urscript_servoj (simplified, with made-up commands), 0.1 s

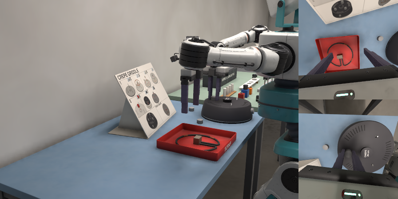R joints 103 32 -107 105 -82 78 -20, 437 -120 92, 0 0 -100, -100 0 0, 29. L joints 101 62 -95 125 98 -91 73, 364 247 138, 0 0 -100, 18 -98 0, 128. Torso joints 332. Base. Camera -293 1393 502, 59 -77 -25, -79 -61 0
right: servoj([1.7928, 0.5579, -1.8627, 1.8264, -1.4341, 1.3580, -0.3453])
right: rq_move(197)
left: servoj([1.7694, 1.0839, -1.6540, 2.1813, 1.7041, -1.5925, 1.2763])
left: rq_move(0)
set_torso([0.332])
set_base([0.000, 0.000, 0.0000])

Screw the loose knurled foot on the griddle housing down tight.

right: servoj([1.8218, 0.5436, -1.8966, 1.8191, -1.4101, 1.3360, 0.1685])
right: rq_move(255)
left: servoj([1.7711, 1.0840, -1.6525, 2.1796, 1.7068, -1.5945, 1.2749])
set_torso([0.331])
set_base([0.000, 0.000, -0.0004])
